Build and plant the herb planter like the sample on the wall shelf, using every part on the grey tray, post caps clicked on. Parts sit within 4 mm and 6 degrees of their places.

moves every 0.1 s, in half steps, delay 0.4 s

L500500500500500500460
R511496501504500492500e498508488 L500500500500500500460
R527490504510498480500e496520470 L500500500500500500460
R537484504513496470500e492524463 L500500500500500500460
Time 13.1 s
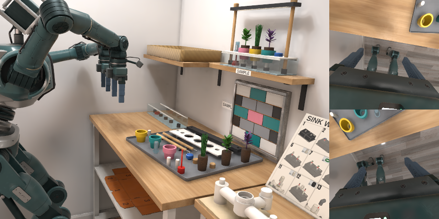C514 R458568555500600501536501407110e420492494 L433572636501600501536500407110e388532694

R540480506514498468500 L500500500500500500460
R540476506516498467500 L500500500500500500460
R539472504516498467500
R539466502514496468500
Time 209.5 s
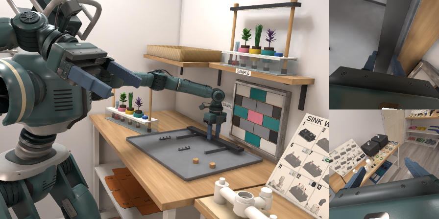C514 R486525386586540470467500406110e367514381 L570623615500600500584500554040e497553605

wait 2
L497480499
L493460492
L478444473500504500500
L462440456500506500500
L451438443500508500500
L444438434498510501500
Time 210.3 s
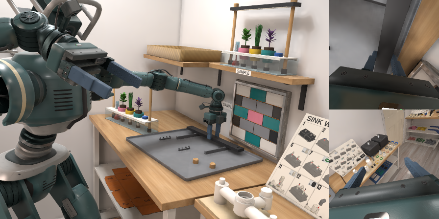C514 R486525386586540470467500406110e367514381 L569621615500600501584500554039e496552607

L440438429498512501500
L440438427498514501500
L442438429501514502500
L445436430501514502500
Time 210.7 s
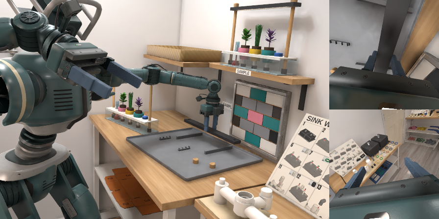C514 R486525386586540470467500406110e367514381 L563610607500600501586499550039e488548613

L445434430499516503500
L445432430498516501500
L445432432500516500500
L445432432501516502500
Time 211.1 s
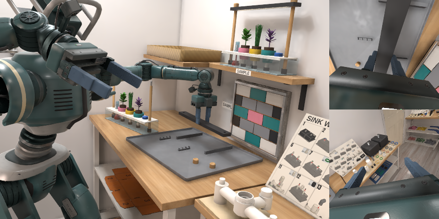C514 R486525386586540469467500406110e367514381 L550597592501600501591499542039e480545619

L445434430499516503500
L445436432499514503500
L447444438498512501500
L454456444498510501500e524488483
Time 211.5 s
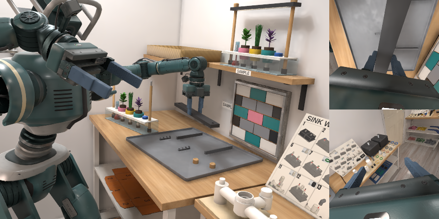C514 R486525386586540469467500406110e367514381 L539583577501600501595499531039e479544619

Re500498500 L464470455e520486485
L475480468501504502500
L486490484
hold
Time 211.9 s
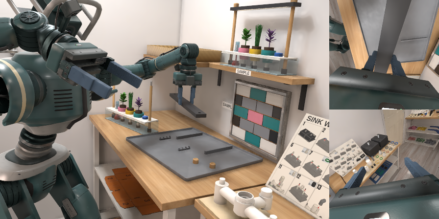C514 R486525386586540469467500406110e367514381 L528570563501600501598499522039e484543617

hold
hold
B499500503
B495501511
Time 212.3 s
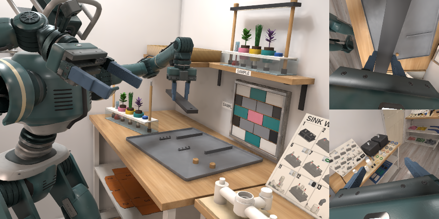C514 R486525386586540470467500406110e367514381 L522565556500600501598500518039e487541614

B490502524
B484504537
B479505548
B474505557
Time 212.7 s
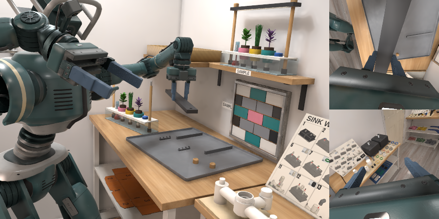C514 R486526386587540470467500406110e367514381 L521565557500600501598500519039e487541615

B471505565
B469506571
B467506576
B466506578
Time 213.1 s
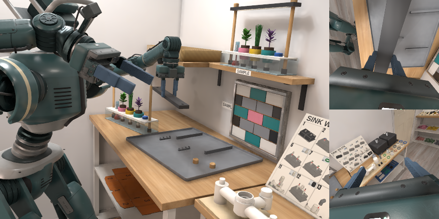C514 R495526404590540483481500402110e378514382 L505566578500600501595500533039e462541630

B466506577
B468506574
B470506570
B473505563
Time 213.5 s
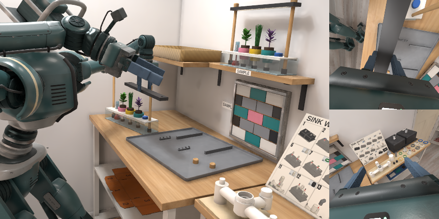C514 R503525434591540503503500400110e394514387 L475566606500600500585500553039e421541647

B476505555
B480504545
B486503533
B491502521
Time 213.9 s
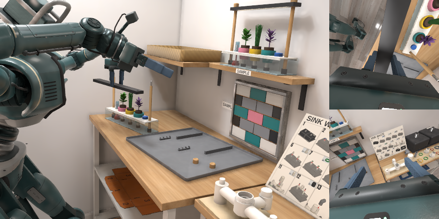C514 R505525460589540520522500402110e404514392 L445565623500600500574500568039e389541654

hold
hold
hold
hold
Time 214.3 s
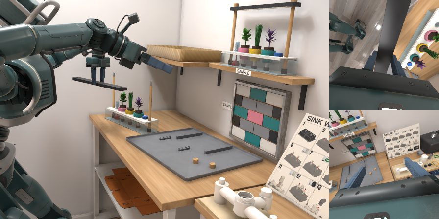C514 R503525478586540531534500406110e414514399 L422565632500600500564500577039e358541655

hold
hold
hold
R501498496503502501500
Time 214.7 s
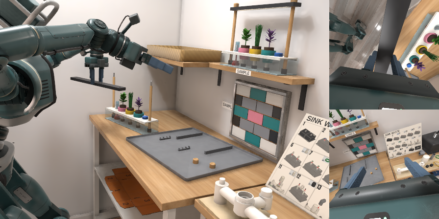C514 R503525478586540531534500406110e414514399 L422565632500600500564500577039e358541655

R499496492507504502500
R501494489512506504500
R502494487515508506500e492502496
R501490483519510506500e488502496
R499488479522510508500e487508494
R501488477526512508500e489512491
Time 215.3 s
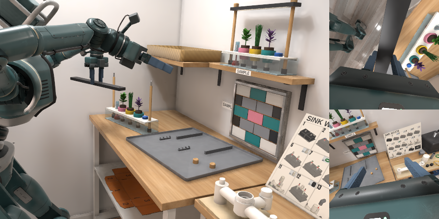C514 R503525477586540531532504405110e413515398 L422565632500600500564500577039e358541655

R502486474530514509500e489512493
R499486473533514510500e487514492
R499484473536514513500e489518491
R497482472541516514500e489518491
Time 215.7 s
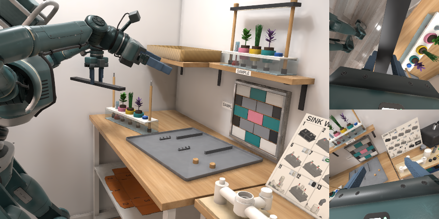C514 R503523473586540531525519405110e411516397 L422566632500600500564500577039e358541655

R497484472545516514500e488524489
R495482472547516516500e490524491
R495482474551516519500e490524491
R496480476555514519500e493524492
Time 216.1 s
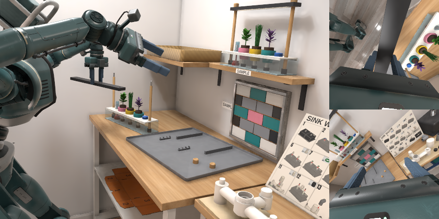C514 R503519467586540532512545412110e408520395 L422566632500600500564500577039e358541655

R493480479558514521500e496526493
R492478482558512523500e497530492
R491478486561510524500e502534493
R490476491563508525500
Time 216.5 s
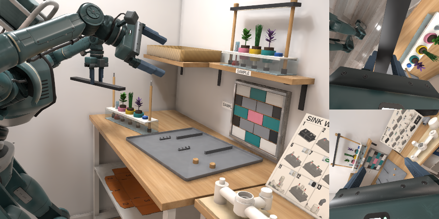C514 R502516462585539535497571429110e407524393 L422565632500600500564500577039e358541655

R490472495563504525500e508526497
R487470500564502527500e512530498
R485466505565500531500e516530499
R484462510564496533500e520524502
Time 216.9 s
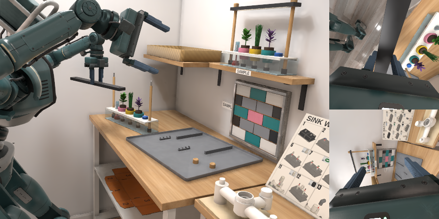C514 R500510458582535546476593473110e407532392 L422565632500600500564500577039e358541655

R483458512562492534500e522518501
R480454515562488534500e524516502
R475450521561486537500e528516508
R474446528558482540500e535514509
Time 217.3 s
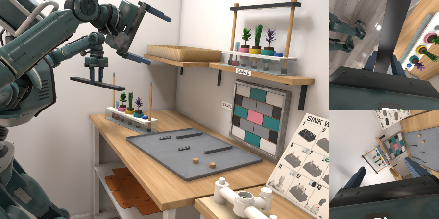C514 R498505458576527558458590513110e409537391 L422566632500600500564500577039e358541655

R472442562560466541500
R474440610566448539500
R480446642568438538500
R486446646565440542500
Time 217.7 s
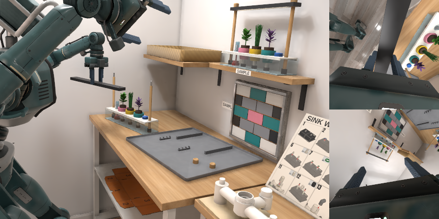C514 R493495461565516574435561544110e414541393 L422565632500600500564500577039e358541655

R491448636561446549500e564484546
R499456629553452558500
R512466625546458569500
R519482631537462572500
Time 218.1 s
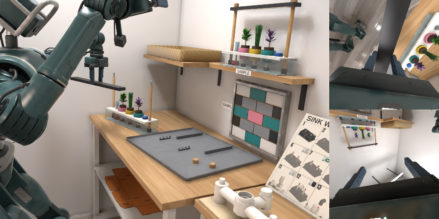C514 R488483481534492594408517535110e435548402 L422565632500600501564500577039e358541655

R515488626529466575500e521412531 Le499500498
R505494623522468579500e513404527
R513508633515470594500e526420552
R520534660504470606500e539440580
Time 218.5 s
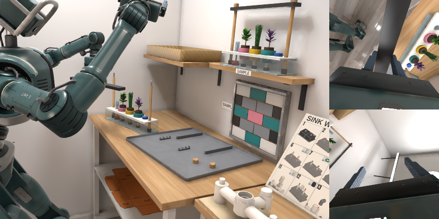C514 R487473509508463592405469496110e451547416 L422565632500600501564500577039e358540655

R500550652495474590500
R482562628489478580500
R470576624481480576500e523474575
R460592625473482570500e519476574
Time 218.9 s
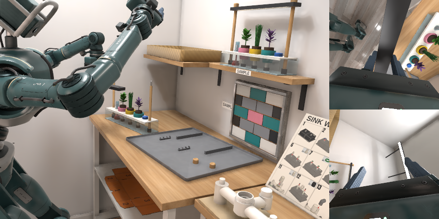C514 R488472534509453588437429468110e457535426 L422565632500600501564500577039e358541655

R450606616467486566500e514478573
R443608601464490563500e508474573
R450604589464494563500e504476575
R475586576467502564500e504490575
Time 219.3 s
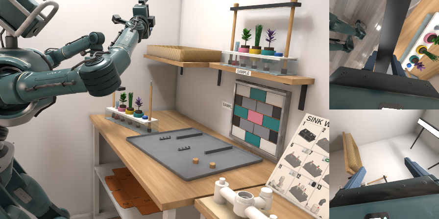C514 R484487568518474595504404472110e465527448 L422565632500600501564500577039e358541655

R500564561471512565500e503500577
R508548548477516563500e500506570
R503542539477514558500e498508564
R493542534479512556500e497510560
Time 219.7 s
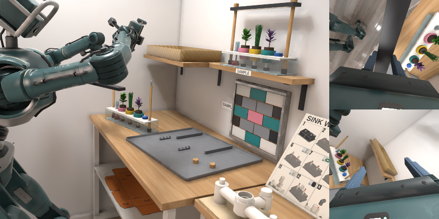C514 R474507587517503599544410495110e466524460 L422566632500600501564500577039e358541655

R485540530479510551500e494510559
R479538526479508545500e492510551
R473534520480504541500e492510545
R472530516482502535500e492508539
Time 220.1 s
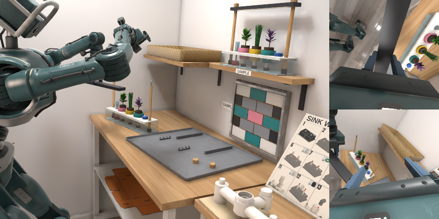C514 R474519598517531594580440505110e467525475 L422565632500600500564500577039e358541655

R472526511486502532500e493506530
R472520510486502528500e492506528
R475516508489500523500
R481514506491500516500
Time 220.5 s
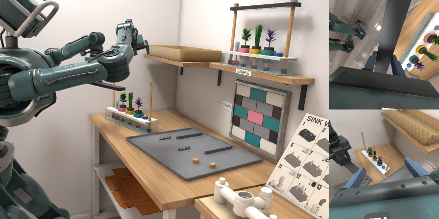C514 R469528604508550586596472507110e465527486 L422566632500600500564500577039e358541655

R486510503493500511500
R490504501496500508500
hold
hold
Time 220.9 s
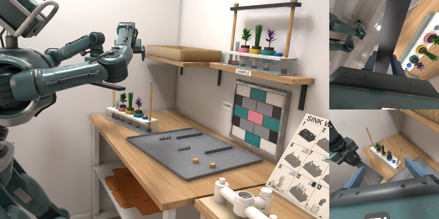C514 R464532606497559580599494508110e463528492 L422565632500600500564500577039e358541655

hold
hold
hold
hold
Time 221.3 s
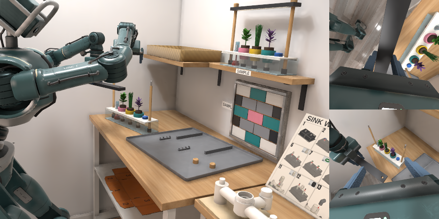C514 R461534607494562578600500508110e463528494 L422565632500600500564500577039e358541655

R502500499
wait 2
R500500500498500501460 L513492513
R500500500498500501460 L527482529
R500500500500500500460 L543478547500502500500e532490500
R500500500500500500460 L554476560500506500500e537478498
R499500498500500500460 L563476569502508499500e547478497
R500500500500500500460 L570480576502508499500e557476494
